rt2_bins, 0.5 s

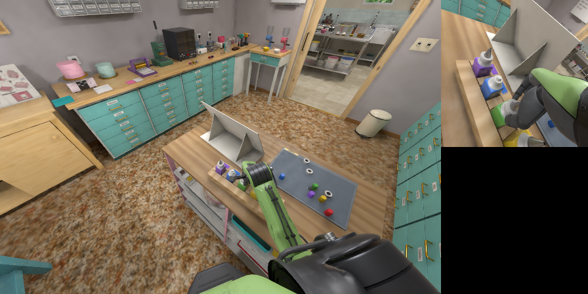R 448 -242 114, 0 0 -100, 94 -35 0, 21, tips 15 21 124, 15 70 125, 7 44 69, -10 41 62. Base. Head -17 46. Camera 127 -24 709, 66 -21 -72, -30 -95 0

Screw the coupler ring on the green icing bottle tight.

0 128 128 128 128 128 128 241 117 140 128 140 117 127 128 128 129 128 128 130 128 128 128 128 128
